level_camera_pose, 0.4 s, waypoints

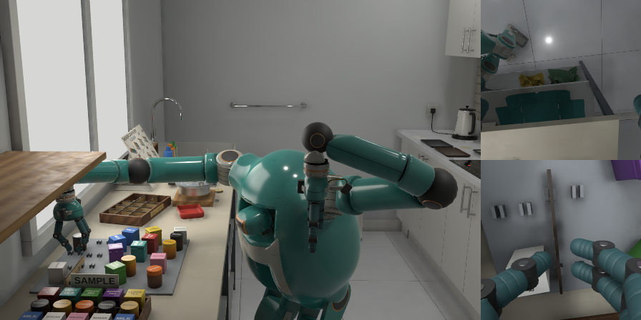R -510 618 1489, 10 100 0, 99 -10 -5, 17, tips 0 -17 145, 12 16 146, -12 17 146. L 178 450 1161, 1 100 0, -18 0 -98, 126, tips 0 75 145, 12 -74 147, -12 -74 147. Base. Camera 722, 0 23 97, 100 0 0
R372655622510600500599490495017t500500500i500500500m500500500 L545612540501600500482500402126t500500500i500500500m500500500 B500500500

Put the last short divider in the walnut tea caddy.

R372656621509600499599491495016 L544612541
